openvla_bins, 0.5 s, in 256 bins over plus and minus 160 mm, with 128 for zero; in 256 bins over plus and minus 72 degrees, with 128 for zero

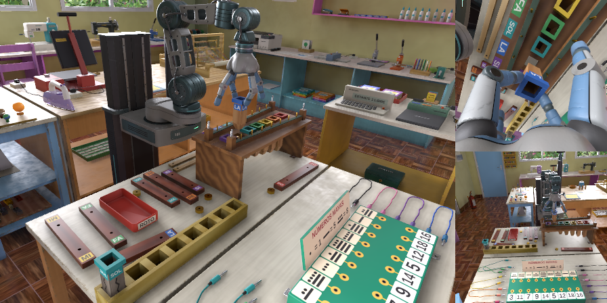R 47 -187 1118, -5 90 43, 56 38 -73, 44, tips 0 -30 157, 99 0 156, 0 33 157, -98 0 155. Base. Camera 642, 5 -90 -44

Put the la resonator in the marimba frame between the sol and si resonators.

128 132 134 128 128 128 47 128 128 128 128 128 128 128 128 128 128 128 128 128 128 128
